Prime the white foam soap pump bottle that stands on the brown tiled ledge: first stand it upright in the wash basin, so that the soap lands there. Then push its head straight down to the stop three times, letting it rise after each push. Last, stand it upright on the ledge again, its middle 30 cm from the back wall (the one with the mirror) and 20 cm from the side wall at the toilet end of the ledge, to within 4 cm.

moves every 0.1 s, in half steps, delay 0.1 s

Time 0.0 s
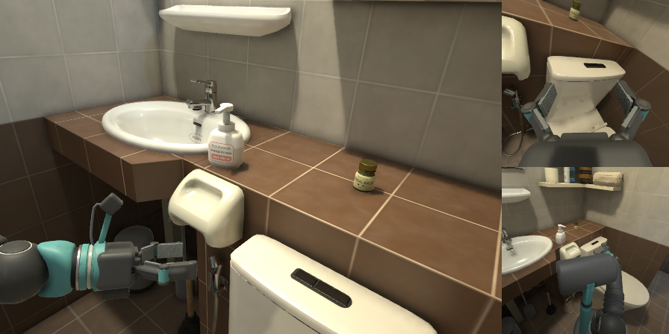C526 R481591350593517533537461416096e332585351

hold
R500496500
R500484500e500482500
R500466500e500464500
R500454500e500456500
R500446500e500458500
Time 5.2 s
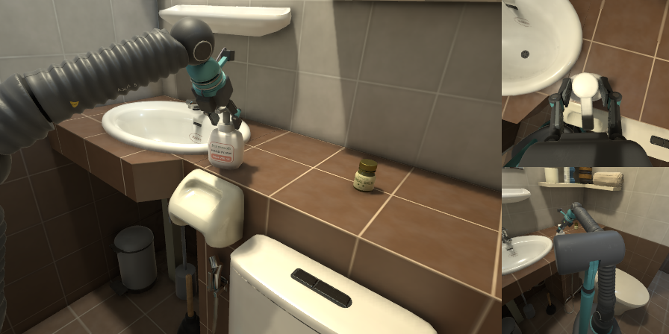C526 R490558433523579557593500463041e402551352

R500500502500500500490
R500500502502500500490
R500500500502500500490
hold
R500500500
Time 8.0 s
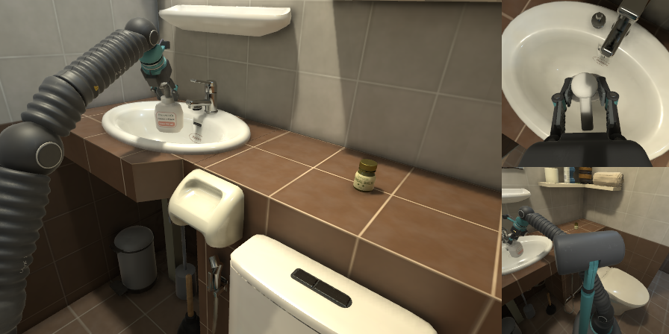C526 R439562499508579561599500488041e401560385

R498598498
R502588496
R502564496
R500542496
R500526496
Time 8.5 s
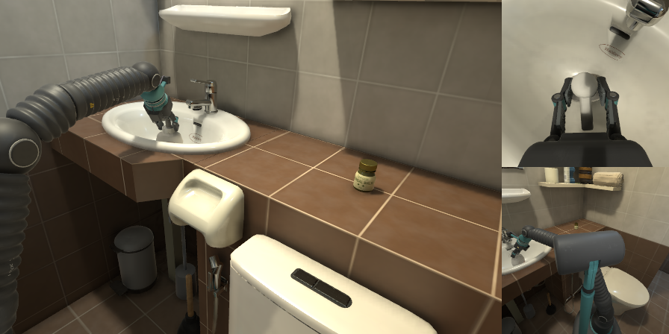C526 R438587501507579561599500488041e398556377

R500516498
R502506498
R500504498
hold
hold
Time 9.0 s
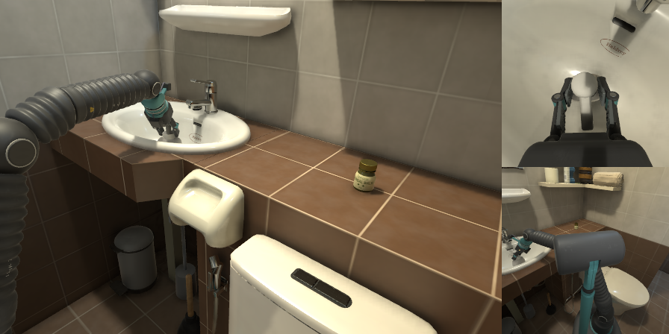C526 R438590500507578562599500488041e397556376

R500504500498500500521
hold
R500502500
R500496500
R500478496498498500500
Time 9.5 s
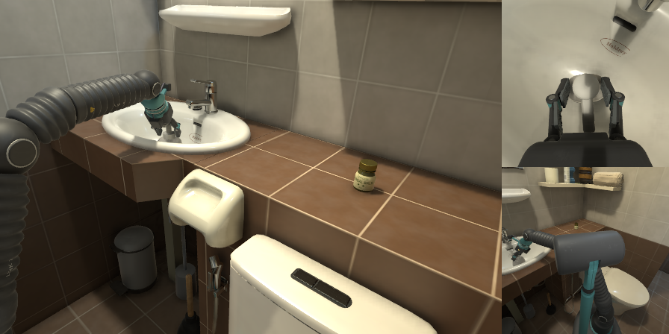C526 R438591501507579561599500488061e398556376

R500460496494498500460
R500440498488498501460
R500430502484498501460
R500438504484498501500
R500456504488500501500
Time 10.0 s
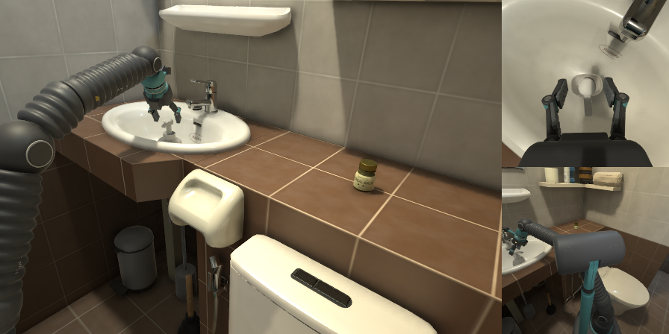C526 R438577500506584554599500490060e400559383

R500478504492500501460
R500492500498500500463
R500500500
hold
hold
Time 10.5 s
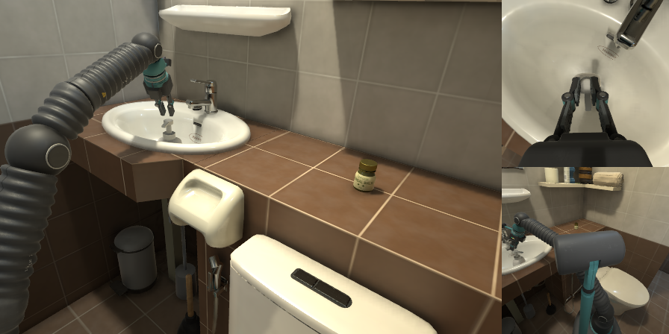C526 R437572501505586550599500490009e403564390

hold
hold
R500512500
R500524500
R500530500
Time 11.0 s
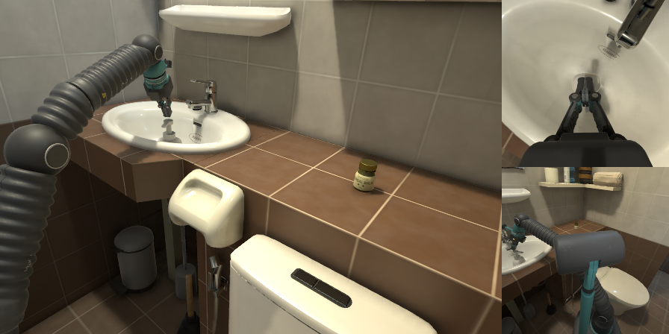C526 R438574501505586550599500490000e403563390

R500532502
R500544504
R500554506
R502548506
R503550508
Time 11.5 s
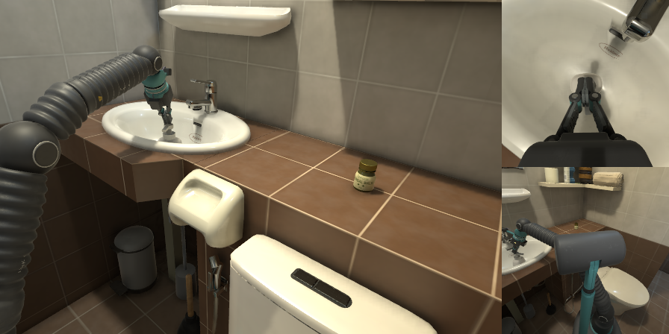C526 R437579501506585552599499490000e401561386

R503552510
hold
hold
hold
hold
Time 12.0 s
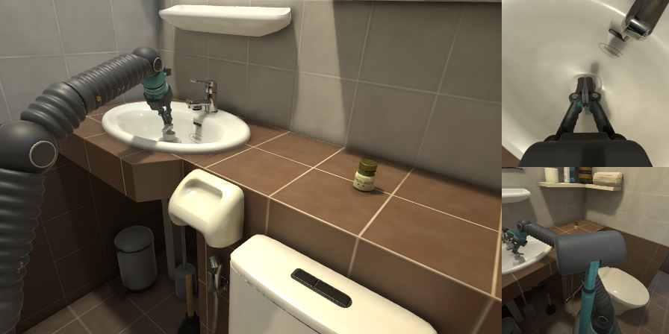C526 R438579500506585553599499490000e401560385

hold
hold
R501536508
R500518506
R500496504
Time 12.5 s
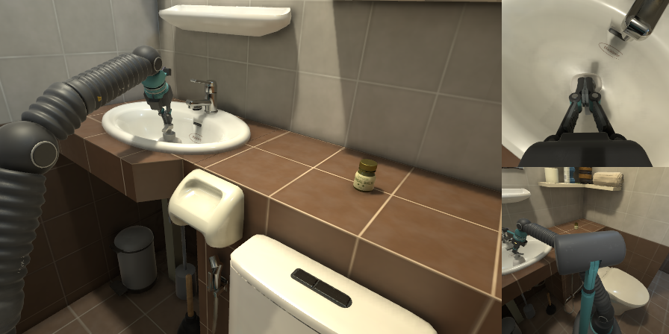C526 R438579500506585552599499490000e401560385

R500476502496500502500
R500478500
R500488502
hold
R500502500
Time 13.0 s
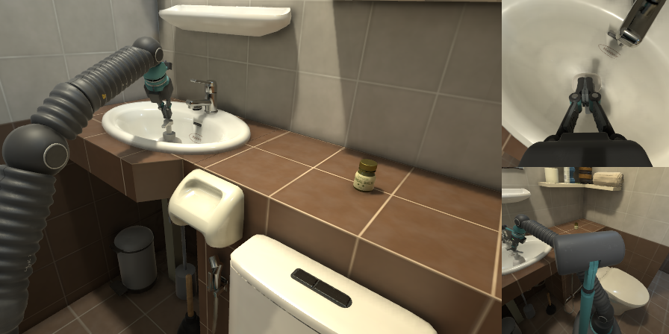C526 R438575501505587550599500490000e402563389

R500520500
R500534502
R500544504
R501556508
R502550506
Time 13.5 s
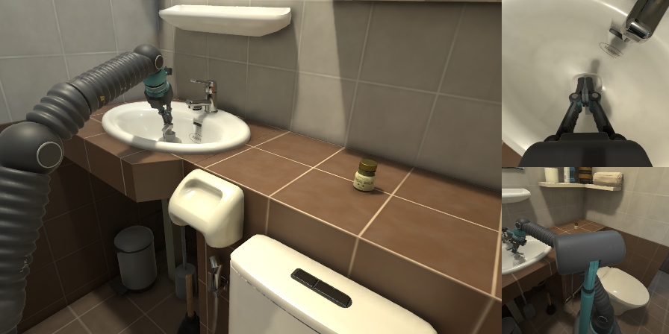C526 R437579501505586551599500490000e401561387

R503550508
R503552510
R501548510
R501536508
R500518506
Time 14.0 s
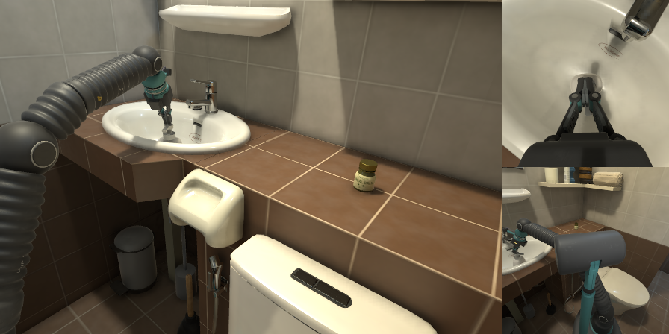C526 R438579500506585552599499490000e401560385

R500496504
R500476502
R500478500
R500488500
hold
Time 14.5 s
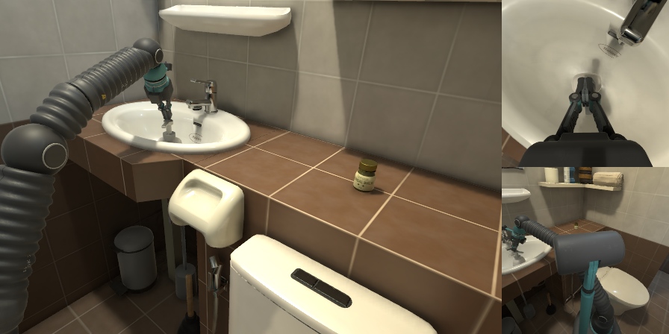C526 R438575501505587550599500490000e402563389

R500502500
R500520502
R500532502
R500546504
R501556508
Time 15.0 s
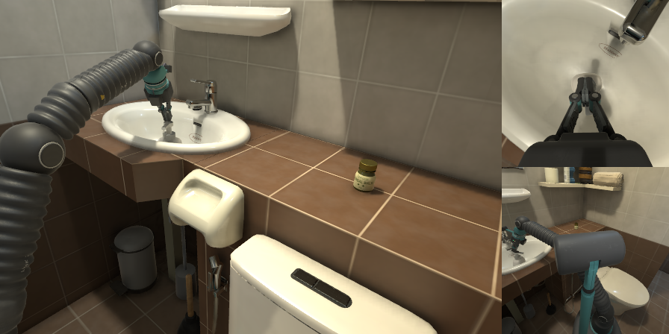C526 R437578501505586551599500490000e402562388

R502550506
R503550508
R503552508
hold
hold
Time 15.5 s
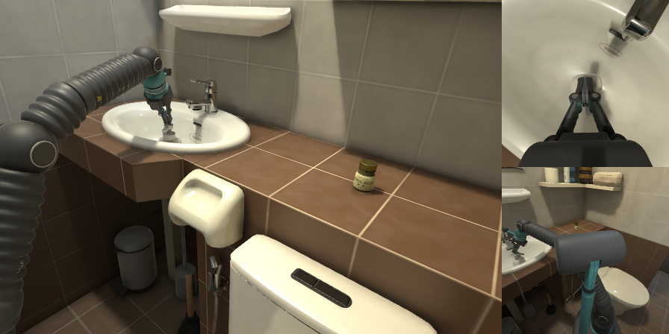C526 R437579500506585553599499490000e401560385

hold
hold
hold
hold
hold
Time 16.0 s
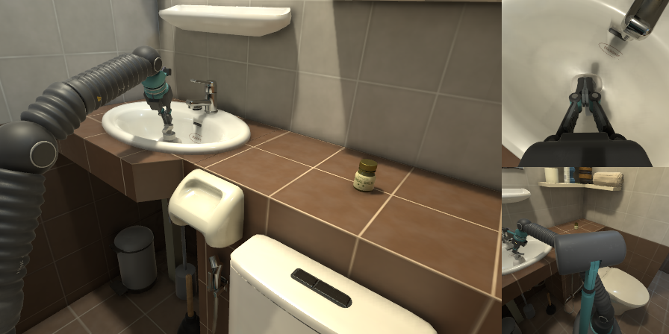C526 R438579500506585553599499490000e401560385

R501536510
R501518508
R500496504
R502476500496500500540
R500476500498500500540
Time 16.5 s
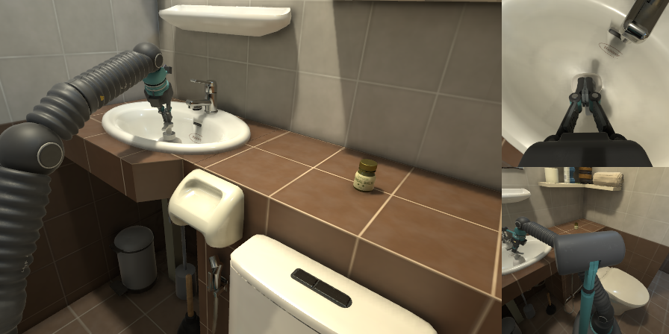C526 R438577500505586550599500490000e401562387

R500484502500498500540
R500484498508498499540
R502490496516500499540
R500494494522498498540
R500498494524498498527
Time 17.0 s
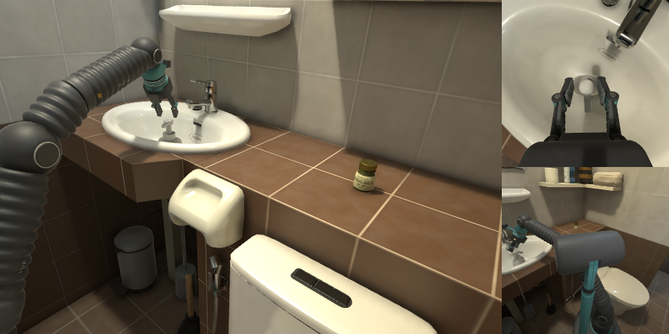C526 R438573500505582556600500491046e401561386

R499498492526498498500
R499500492528498498500
R499502492528498498500
R500508494526498498500
R500524496522498498500
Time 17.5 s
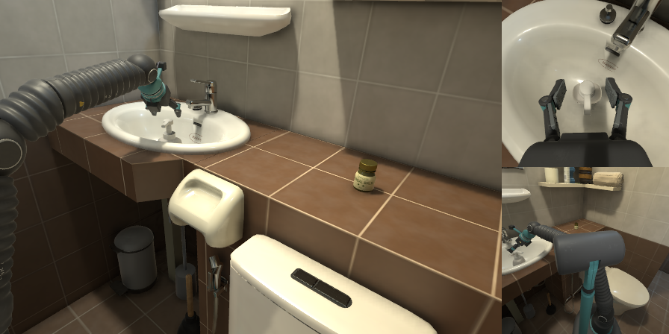C526 R437573499505566575600500493068e396554370

R500542500518500499500
R500560504516500499500
R500568506514498499487
R502556504510498499500
R500536502504500500460
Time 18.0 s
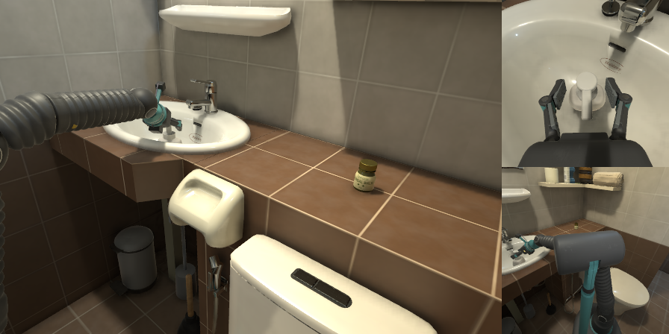C526 R438587499505554584600500494068e394552363

R500518502500500500460
R498508504500500500460
R500504502500500500460
R498502500498500500490
R498502500498500500490
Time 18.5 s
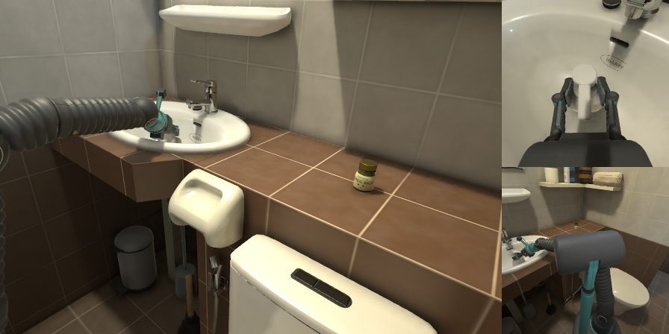C526 R438590500505552585600500494041e394552363

R498502500500500500490
hold
hold
hold
hold
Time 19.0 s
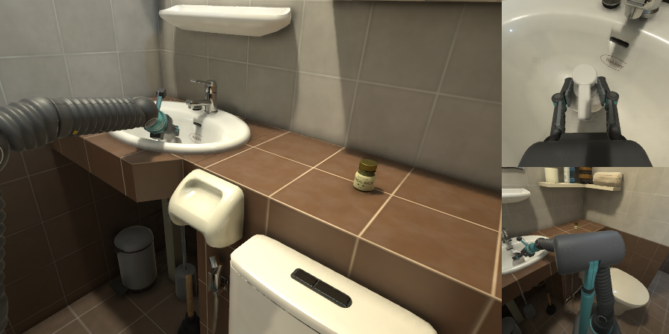C526 R438590500506552585600500493040e394552363

R498484500
R498460500
R500426498500502500500
R500406498500504500500
R502392496500506500500
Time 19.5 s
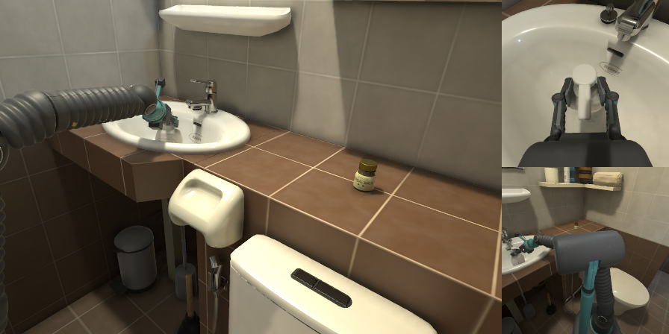C526 R438580500506553584600500493040e394552363

R508388493502506500500
R521392482502508500500
R536400469502512500500
R552418452502516500500
R568440441502518500500
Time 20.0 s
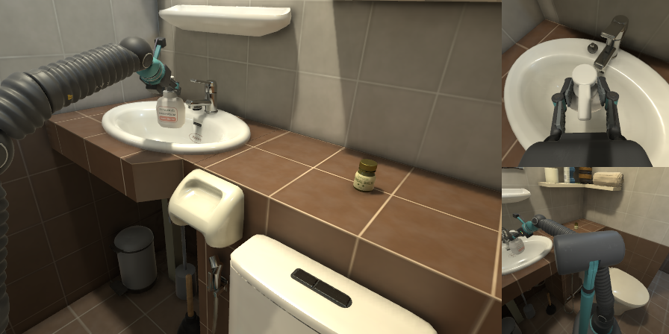C526 R443552495513553584599500484040e395552364

R579464432500518500500
R584482425500520498500
R584496423500520498500
R584502423500520500500
R586504425500520500500
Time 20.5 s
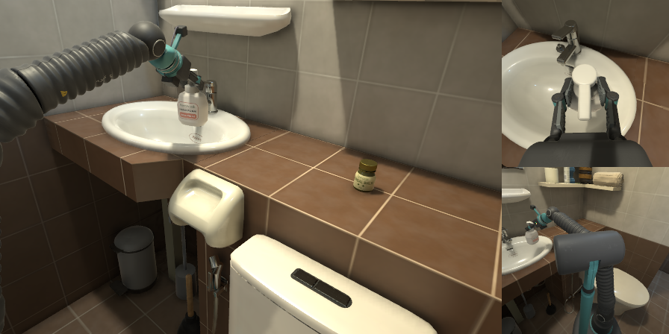C526 R465545476528553580595500468040e395551358

R586504425500520500500
R584504423500522500500
R584504423500522500500
R584504423500520500500
R586506423500520500500
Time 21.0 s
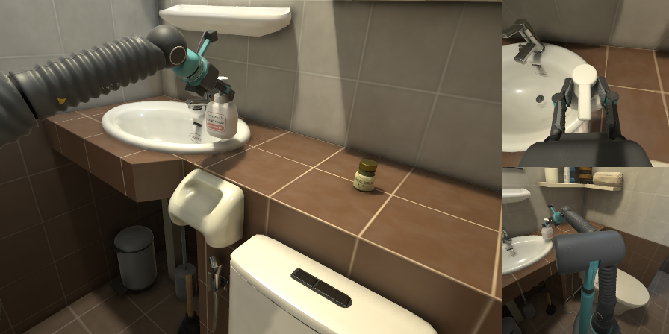C526 R488546455542553574587501450040e396550352

R586504423500520498500
R586504425500520498500
R584504425500520500500
R584504423500520500500
R584504423500520500500
